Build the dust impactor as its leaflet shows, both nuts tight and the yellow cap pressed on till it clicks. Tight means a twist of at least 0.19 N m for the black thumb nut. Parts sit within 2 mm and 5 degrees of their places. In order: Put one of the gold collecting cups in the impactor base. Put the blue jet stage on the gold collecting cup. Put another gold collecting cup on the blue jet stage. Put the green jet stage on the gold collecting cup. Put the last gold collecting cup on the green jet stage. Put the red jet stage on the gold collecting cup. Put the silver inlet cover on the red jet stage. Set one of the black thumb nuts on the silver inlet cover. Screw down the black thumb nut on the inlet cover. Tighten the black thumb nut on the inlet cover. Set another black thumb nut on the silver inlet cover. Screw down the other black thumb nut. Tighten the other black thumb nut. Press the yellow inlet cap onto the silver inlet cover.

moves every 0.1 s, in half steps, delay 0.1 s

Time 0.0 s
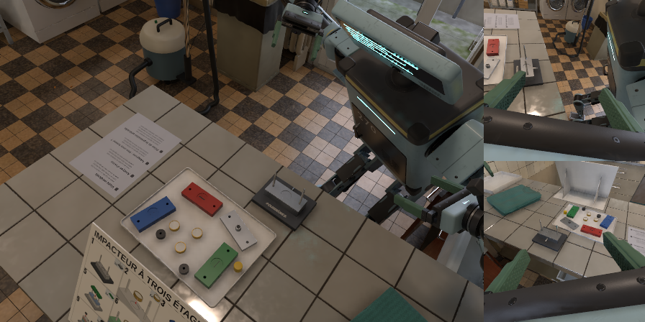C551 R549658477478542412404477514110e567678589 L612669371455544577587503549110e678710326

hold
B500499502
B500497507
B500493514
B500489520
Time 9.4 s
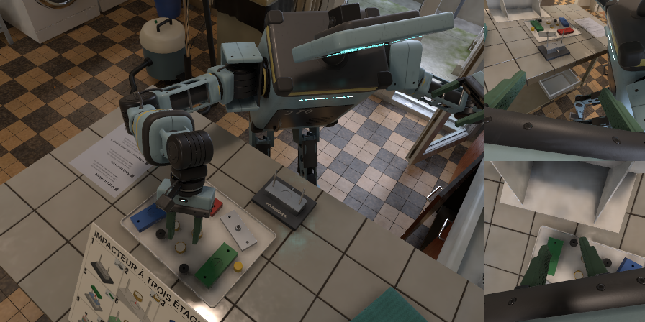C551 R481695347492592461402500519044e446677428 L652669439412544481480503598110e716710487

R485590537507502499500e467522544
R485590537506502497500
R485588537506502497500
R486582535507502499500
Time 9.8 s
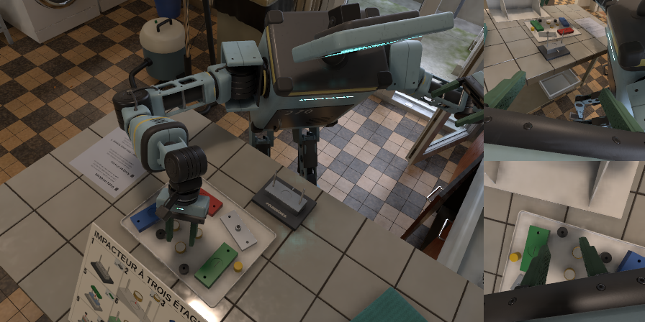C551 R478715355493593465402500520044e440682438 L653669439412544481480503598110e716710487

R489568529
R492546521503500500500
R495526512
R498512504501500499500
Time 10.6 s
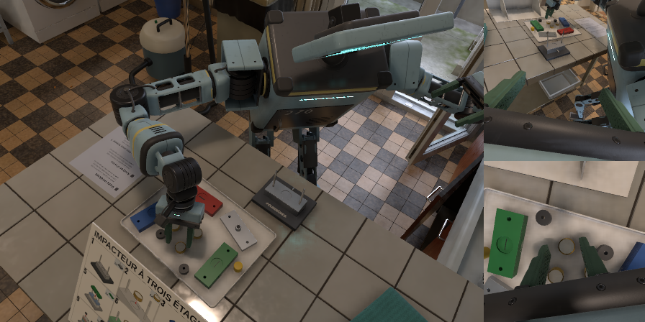C551 R476728361493595468402500520044e437684443 L652669439412544481480503598110e716710487

R500536500
R500540500
R500532500
R500522500
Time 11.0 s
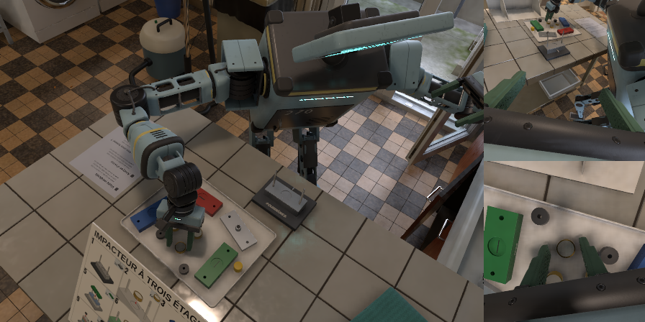C551 R476735361493595468402500520044e437686443 L652669439412544481480503598110e716710487

R499514501
R499508501
R500502500
hold
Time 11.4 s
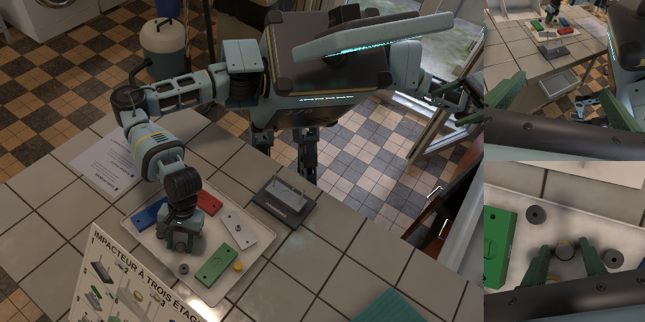C551 R475738361493595468402500520044e437686443 L652669439412544481480503598110e716710487

R500500500500500500479
R500500500
hold
hold
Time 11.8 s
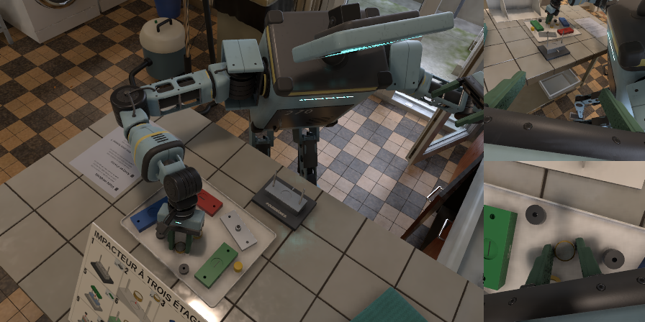C551 R476738361493595468402500520029e437686443 L652669439412544481480503598110e716710487

R500496500
R500474500500500500493
R504450502500500500504
R521436511500498500500
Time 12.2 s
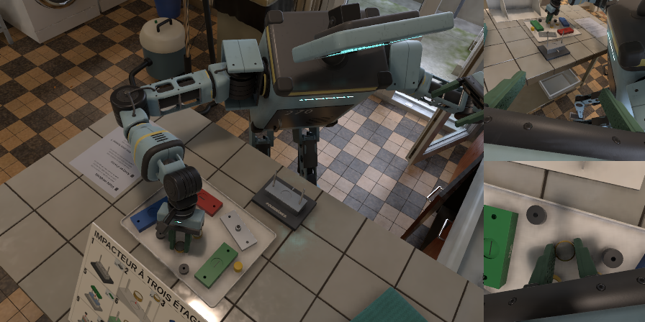C551 R476734361493595468402500520029e437685443 L652669439412544481480503598110e716710487

R543432523500496500500
R566442534500494500500
R584460542501494501500e513484472
R588468544501494501500
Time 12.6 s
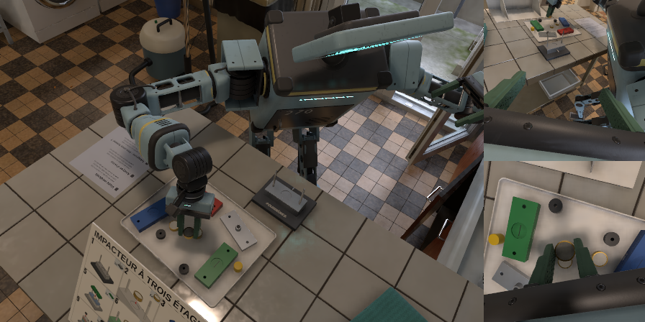C551 R486721367494594468401500517029e439683440 L652669439412544481480503598110e716710487

R590468546501494499500
R588468547501494499500
R588468547501494499500
R590468546500492500500e537476448
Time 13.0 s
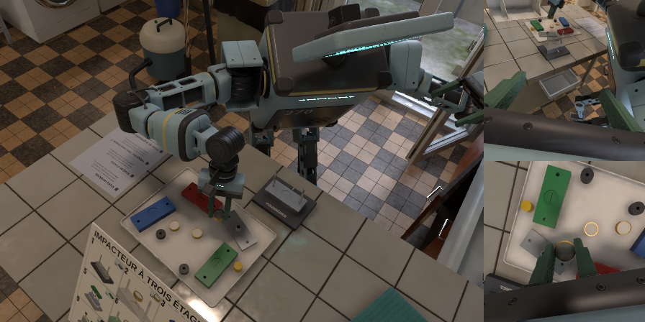C551 R506714377495595468401500513029e444680431 L652669439412544481480503598110e716710487

R590468546500492500500e545472443
R590468546500494500500e554468443
R590472546501494499500
R591478547501494499500
